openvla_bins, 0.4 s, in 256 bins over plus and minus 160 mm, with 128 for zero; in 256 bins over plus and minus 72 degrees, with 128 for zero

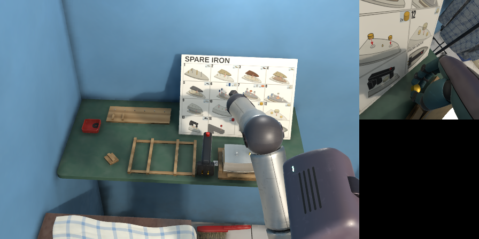R 295 74 1601, 0 74 68, 96 -19 21, 10, tips 15 34 124, 24 58 125, 7 60 125, -10 41 57, -22 41 52. Base. Camera 2014, 0 -74 -67

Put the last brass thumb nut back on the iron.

121 109 102 128 100 102 0 128 128 128 128 128 128 128 128 128 127 129 127 128 128 128 128 128 128
